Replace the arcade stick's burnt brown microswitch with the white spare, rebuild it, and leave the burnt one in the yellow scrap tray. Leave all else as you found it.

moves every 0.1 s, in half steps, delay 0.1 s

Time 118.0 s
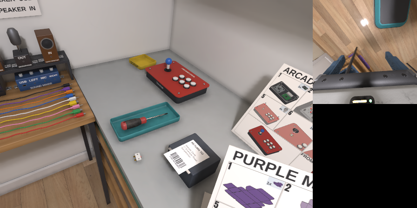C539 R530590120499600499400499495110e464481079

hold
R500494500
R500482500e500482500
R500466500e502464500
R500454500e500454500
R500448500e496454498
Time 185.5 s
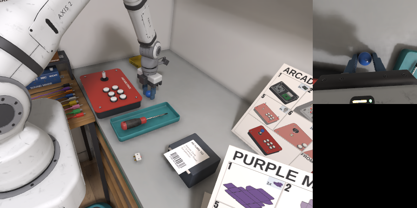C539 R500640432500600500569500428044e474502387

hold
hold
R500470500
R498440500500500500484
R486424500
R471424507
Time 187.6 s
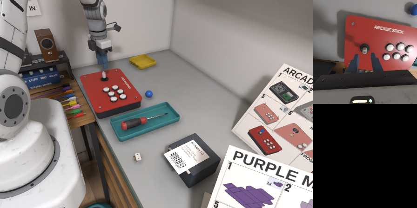C539 R447611446500600500569500428032e440484384

R500508500
hold
hold
R500524500
R500546500
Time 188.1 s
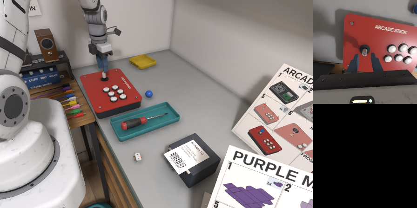C539 R447615446500600500569500428032e440486385

R500542500
R500522502
hold
hold
R500500500500500500468
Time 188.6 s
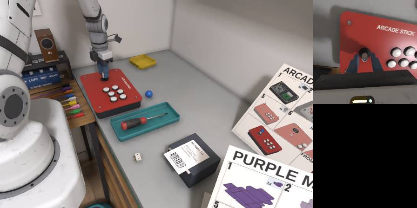C539 R447623446500600500569500428032e440490389

hold
hold
hold
hold
hold
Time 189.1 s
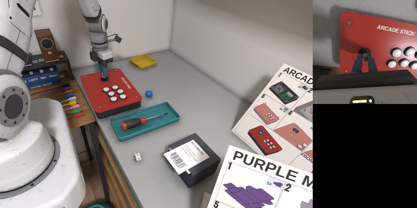C539 R447623446500600500569500428014e440490389

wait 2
R500482500
R500464500
R500456498
R500458498
R502462500
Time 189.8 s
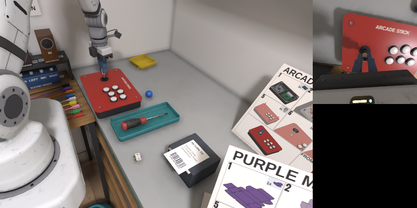C539 R447617446500600500569500428013e440487386

R504468502
R508476503
R513488506
R529500509
R549512516
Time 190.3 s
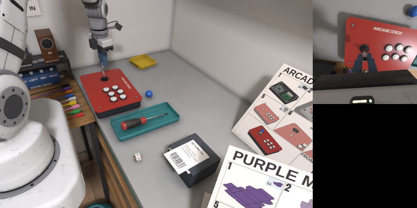C539 R449610447500600500569500428013e441483383

R575526527
R599536536
R608542537
R605544534
R585548528
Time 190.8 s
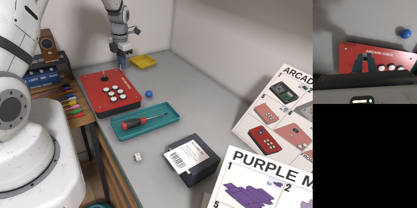C539 R470617454500600499569500428013e452493389

R564556522
R537564514
R513566506
R502554500
R500538500
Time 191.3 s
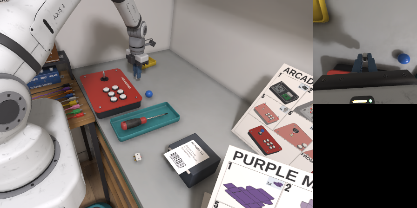C539 R485633459500600499569500428013e462508397

R500520500
R500506500500500500515
hold
hold
hold
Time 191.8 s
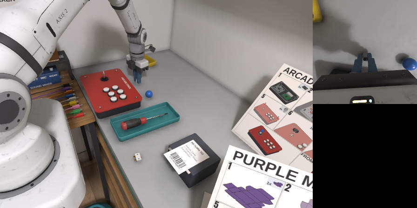C539 R485638459500600500569500428018e462512398

hold
hold
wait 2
R498472500
R494444497500500500506
R479424491
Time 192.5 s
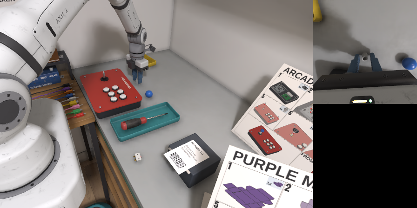C539 R485636459500600500569500428028e462510397

R457422485
R432434478
R413448470500500500500
R405456467
R405460467
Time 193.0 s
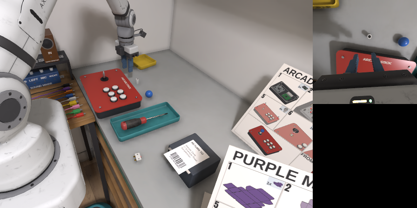C539 R471618454500600500569500428034e453494390

R409464467
R417468472
R444482481
R473496489
R490506497
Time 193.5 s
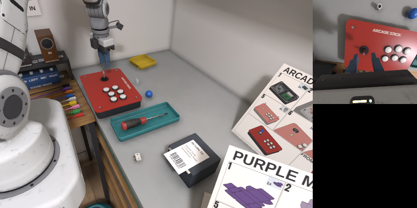C539 R449609447501600500569500428034e441483383

R494514497
R494524497
R498532500
R500522500
R500508500
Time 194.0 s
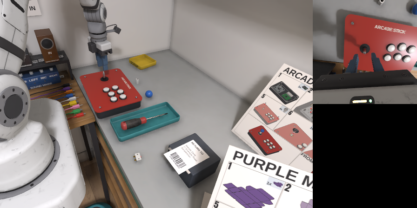C539 R447614446500600500569500428034e440485385

hold
hold
R500524500
R500546500
R500552500
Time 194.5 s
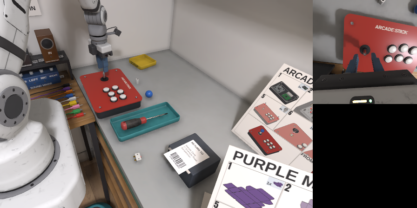C539 R447617446500600500569500428034e440487386

R500544502
R500530500
R500516500
hold
hold
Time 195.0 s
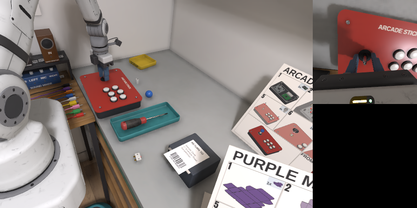C539 R447627446500600500569500428034e441493391

R500500500500500500466
hold
hold
hold
hold
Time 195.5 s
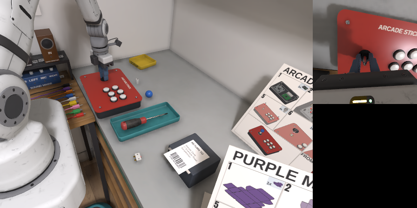C539 R447627446500600500569500428017e441493391

hold
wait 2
R500476500
R500454500
R500444498
R500446498
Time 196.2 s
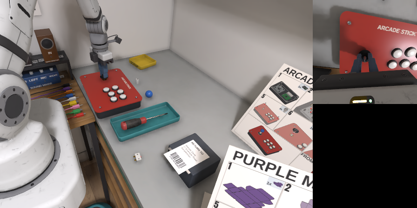C539 R447622446500600500569500428016e440490389

R502454500
R504462500
R508474499
R514486500
R526496499
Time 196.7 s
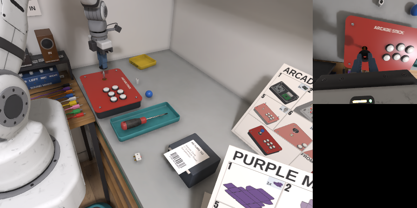C539 R448611446500600500569500428016e440484383

R540504499
R567518498
R595530499
R609536499
R609536499
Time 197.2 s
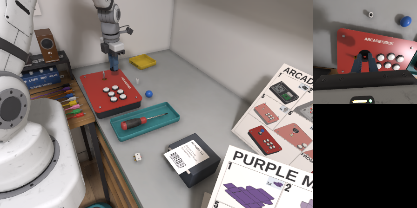C539 R463614446500600500569500428016e448486384

R603536498
R597540497
R575546499
R550552500
R524558499
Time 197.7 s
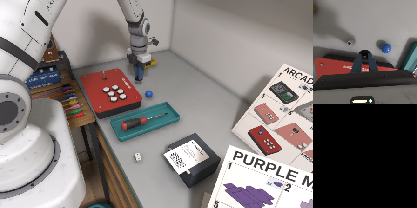C539 R489625445499600500569500428016e464497388

R508560499
R502550500
R500534500
R500516500
R498504500500500500514
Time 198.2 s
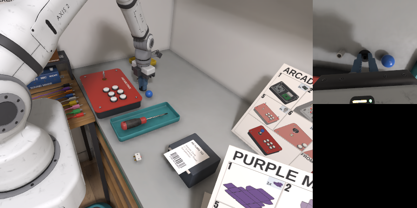C539 R492639445500600500569500428016e468506393

R498500500
hold
R500500500
hold
hold
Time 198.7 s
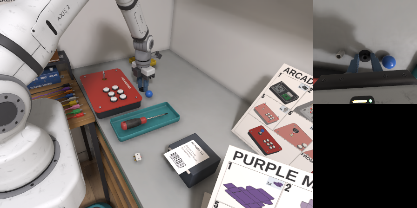C539 R492639445500600500569500428030e468507393

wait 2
R500456500
R500410500
R498388500
R498402498
R500440500500500500500
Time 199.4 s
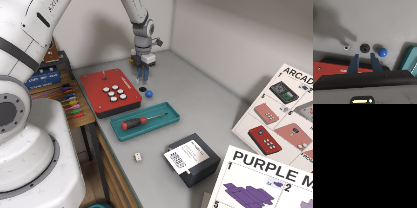C539 R492621445500600500569500428030e466497388

hold
R500498500
hold
B499500500
B493500500
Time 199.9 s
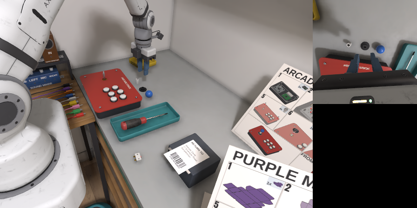C539 R492616445500600500569500428030e464492384

B481500500
B468500500
B458500500
B453500501
B453500501
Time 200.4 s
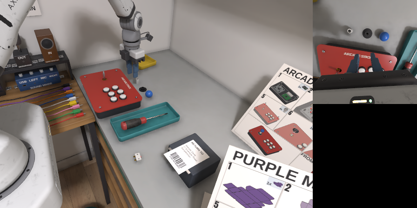C539 R479616438500600500569500428030e453492378

B457500501
B465500501
B477500501
hold
hold
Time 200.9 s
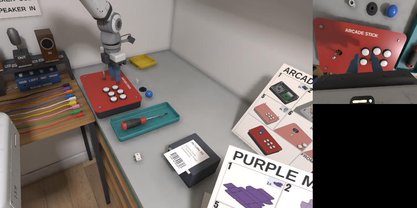C539 R463616429500600500569500428030e436492369

hold
hold
hold
hold
hold
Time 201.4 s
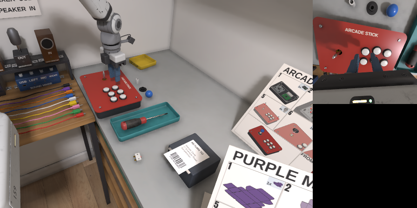C539 R463617429500600500569500428030e435492369

hold
R500486498 B500500500
R501474494500500498517
R503472488502502496500
R504482482505502495500
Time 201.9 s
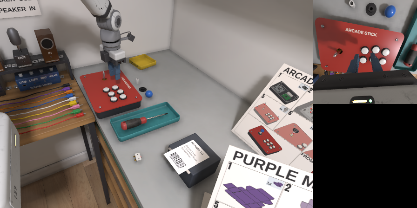C539 R463613429501600500569500428031e435490367

R510492469508504487500
R516500451510508481500
R519504442513508477500
R521508438513508477500
R519510440515510478500
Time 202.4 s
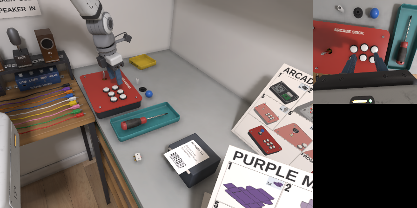C539 R467612419514599508565497424047e433482360

R514508447512508481500
R511504459510506485500
R512504467510504487500
R510504469508504487500
R510504467507504489500
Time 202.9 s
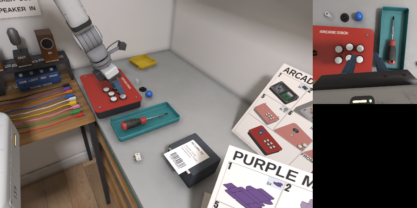C539 R471614405531593518559496420047e432478355

R510504467507504489500
R513504461510506487500
R513504457512506483500
R513504455514506482500
R514506453514506484500
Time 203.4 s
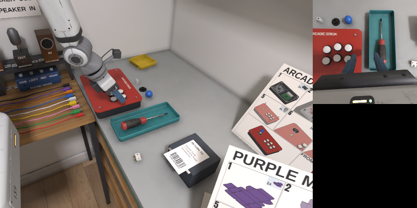C539 R474615395544587524555495417047e433476353

R516508448516506482500
R522510436519508478500
R517512438519508478500
R511516457514504486500
R505524478507502493500
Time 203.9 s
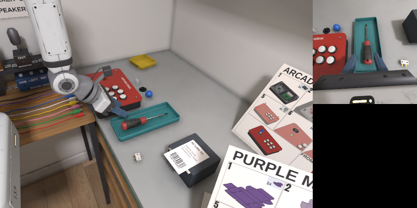C539 R478617381558574533550499413047e439481355

R503532490502502496500
R502532496
R500518498500500498500
R500504500
hold
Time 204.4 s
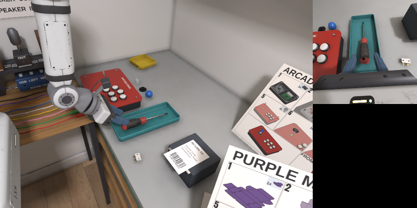C539 R479624378562570535549500413047e444489361

hold
R513520510
R524538517500502500500
R526544517
R521538512500502500500
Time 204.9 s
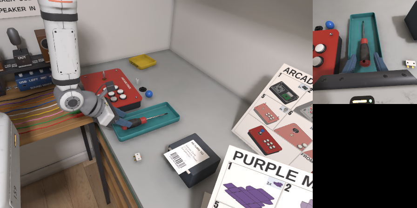C539 R481628380562570535549500413047e447494363

R515534510
R511530507
R506518503
hold
R500500500
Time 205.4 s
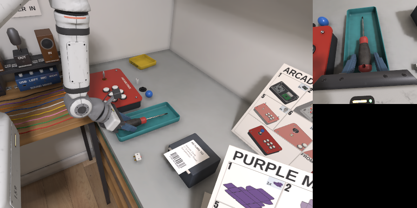C539 R485637382562571534548500412047e451502367

R500500500500500500460
R500500500500500500460
R500498500500500500460
R500500500500500500460
R500500500500500500466
